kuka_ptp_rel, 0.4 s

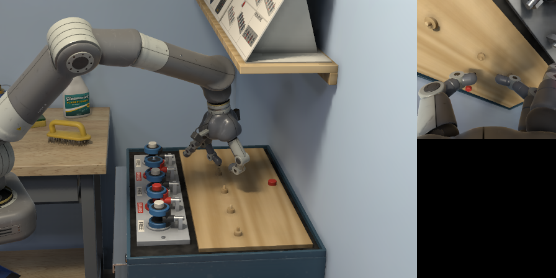R joints 49 37 54 91 -47 67 -114, 674 -100 78, 18 8 -98, -25 97 3, 35, tips 0 -31 158, 30 125 157, 0 28 160, -30 125 156. Torso joints 743. Base. Camera -168 -1582 799, 44 83 -35, 89 -46 2

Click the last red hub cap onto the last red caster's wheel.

PTP_REL {A1 -11.95, A2 10.13, A3 -7.90, A4 -17.87, A5 -4.83, A6 4.88, A7 3.80}
GRIP(35.5)
